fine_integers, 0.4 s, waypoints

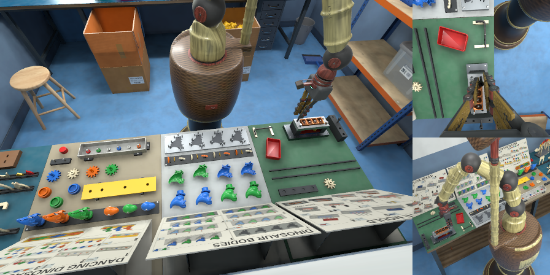R 352 374 132, -1 -2 -100, -100 1 1, 11. Base. Camera 877 -134 800, -56 10 -83, 14 99 2
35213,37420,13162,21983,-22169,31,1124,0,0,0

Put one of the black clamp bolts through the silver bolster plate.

35204,37421,12493,22002,-22193,26,47,-2,17,1
